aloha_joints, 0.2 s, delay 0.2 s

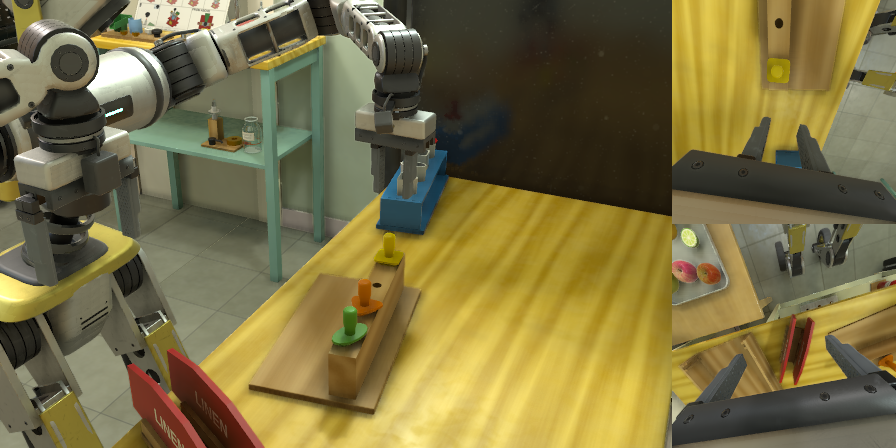R joints 113 62 -81 123 -64 108 -114, 321 -234 1111, 0 0 -100, 0 100 0, 110. L joints 118 49 -113 99 108 -87 137, 454 242 1029, 0 1 -100, -100 -2 0, 38. Torso joints 404. Base. Camera 903 -721 1497, -44 78 -45, 87 50 0
[2.065, 0.847, -1.975, 1.720, 1.879, -1.511, 2.387, 0.34, 1.969, 1.077, -1.408, 2.143, -1.116, 1.886, -1.986, 1.00, 0.404, 0.000, 0.000, 0.000]

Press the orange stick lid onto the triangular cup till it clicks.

[1.990, 0.554, -1.927, 1.560, 1.925, -1.456, 2.512, 0.34, 1.967, 1.078, -1.409, 2.144, -1.118, 1.884, -1.987, 1.00, 0.405, 0.000, 0.000, 0.000]
